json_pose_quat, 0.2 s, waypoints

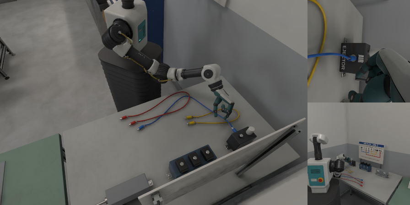R 654 -230 967, 9 -64 -76, 99 13 0, 16, tips 15 25 124, 15 69 126, 6 43 72, -10 41 65, -21 39 60. Base. Camera 592 -789 1700, -30 53 -80, 89 46 -3
{"arm": {"position": [0.654, -0.230, 0.967], "rotation": [0.262, 0.619, 0.705, -0.227], "gripper": 0.016, "thumb": [0.015, 0.025, 0.124], "index": [0.015, 0.069, 0.126], "middle": [0.006, 0.043, 0.072], "ring": [-0.010, 0.041, 0.065], "little": [-0.021, 0.039, 0.060]}, "base": [0.000, 0.000, 0.000]}

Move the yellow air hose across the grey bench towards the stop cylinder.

{"arm": {"position": [0.631, -0.235, 0.956], "rotation": [0.232, 0.709, 0.614, -0.258], "thumb": [0.014, 0.024, 0.124], "index": [0.015, 0.068, 0.126], "middle": [0.006, 0.043, 0.073], "ring": [-0.010, 0.040, 0.065]}}
